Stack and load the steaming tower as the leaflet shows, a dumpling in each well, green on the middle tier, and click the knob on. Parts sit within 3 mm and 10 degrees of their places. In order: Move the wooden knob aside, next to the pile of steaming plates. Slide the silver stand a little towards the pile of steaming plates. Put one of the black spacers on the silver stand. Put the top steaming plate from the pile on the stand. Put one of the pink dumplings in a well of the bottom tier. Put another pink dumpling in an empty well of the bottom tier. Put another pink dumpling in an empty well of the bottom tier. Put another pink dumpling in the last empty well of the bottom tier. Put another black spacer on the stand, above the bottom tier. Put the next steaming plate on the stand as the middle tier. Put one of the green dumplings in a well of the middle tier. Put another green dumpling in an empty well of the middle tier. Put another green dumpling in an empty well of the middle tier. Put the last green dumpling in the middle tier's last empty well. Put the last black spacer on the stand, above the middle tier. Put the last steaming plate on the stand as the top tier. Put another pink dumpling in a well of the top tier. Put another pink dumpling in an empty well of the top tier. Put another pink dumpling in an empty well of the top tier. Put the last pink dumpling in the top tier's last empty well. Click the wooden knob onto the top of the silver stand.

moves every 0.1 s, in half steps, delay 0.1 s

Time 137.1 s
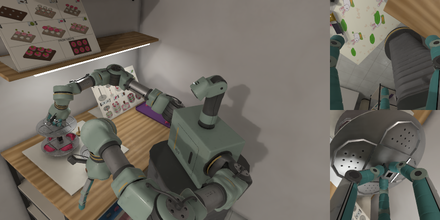C533 R385677460465590525427457554015t500490646i517506648m483507648e452619499 L470655356500600500456500590142t500582647i571459647m429459647e518606306

R504568498
R504574500
R504568500
R504552500
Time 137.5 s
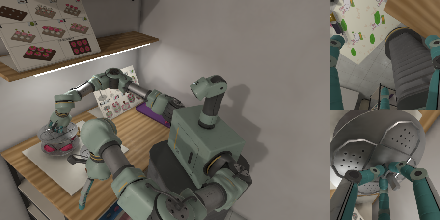C533 R385688460465590525427457554015t500490646i517506648m483507648e451624499 L470655356500600500456500590142t500582647i571459647m429459647e518606306

R504536498
R504518498
hold
hold
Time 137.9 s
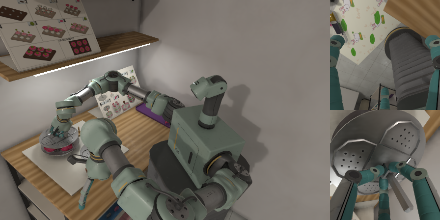C533 R385695460465590525427457554015t500490646i517506648m483507648e450628499 L470655356500600500456500590142t500582647i571459647m429459647e518606306

hold
R503496501i508505500m492505500
Rt500501501i507504499m493504499
Ri507504499m493504499
Ri508505500m492505500
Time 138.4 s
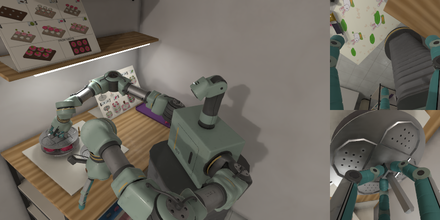C533 R385695460465590525427457554021t500490647i521509647m479509647e450628499 L470655356500600500456500590142t500582647i571459647m429459647e518606306

Rt500501499i505503501m495503501
Rt500501498i502501501m498501501
Rt500501497
hold
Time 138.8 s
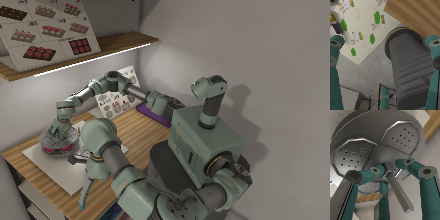C533 R385695460465590525427457554031t500490646i527513648m473513648e450628499 L470655356500600500456500590142t500582647i571459647m429459647e518606306

Rt500502498
Rt500502500
Rt500502501
Rt500502502
Rt500502502
R502498499t500500502
R505490498t500476501i504505489m496505489
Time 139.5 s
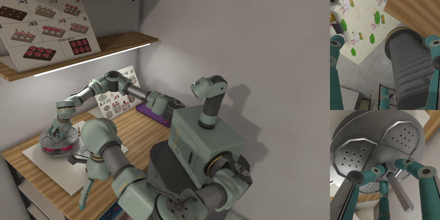C533 R386695460465590525427457554029t500491648i527512648m473513648e450628499 L470655356500600500456500590142t500582647i571459647m429459647e518606306

R513474494t500465499i501504485m499503485
R532462494499506503500i501503487
R562462501495516504500t500490495i504503502m496503502
R595472517488530508500t500509491i494497501m506497501
